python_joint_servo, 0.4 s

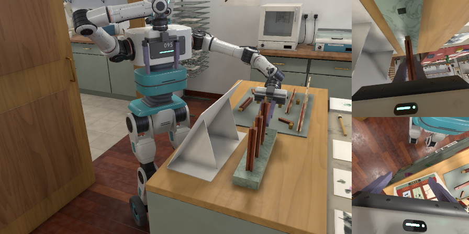R joints 131 38 -96 110 -53 97 -107, 347 -136 328, 0 0 -100, 0 100 0, 128. L joints 72 40 -75 66 -61 41 128, 695 140 137, 48 -70 -53, 82 57 0, 23. Torso joints 395. Base. Camera 1451 -677 663, -80 43 -42, 49 87 -3
right.servo_j([2.290, 0.659, -1.672, 1.921, -0.920, 1.696, -1.866])
right.gripper.move(0.128)
left.servo_j([1.254, 0.697, -1.316, 1.143, -1.073, 0.713, 2.235])
left.gripper.move(0.023)
torso.move(0.395)
base.move(0.000, 0.000, 0.000)

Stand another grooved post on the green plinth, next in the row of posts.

right.servo_j([2.290, 0.658, -1.672, 1.920, -0.920, 1.696, -1.866])
left.servo_j([1.228, 0.681, -1.309, 1.115, -1.066, 0.711, 2.188])
left.gripper.move(0.040)
